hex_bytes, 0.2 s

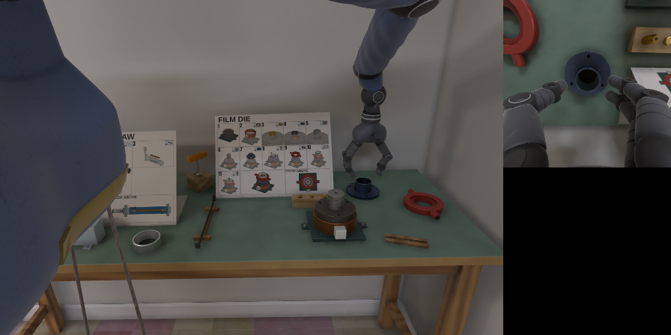R 379 503 1077, -1 100 -1, -100 -1 6, 69, tips 0 -47 177, 15 45 178, -15 45 178. Base. Camera 1410, -2 41 91, 100 4 0

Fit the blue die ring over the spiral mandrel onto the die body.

80280683A8008008008A3800800800800800800800800800800800800
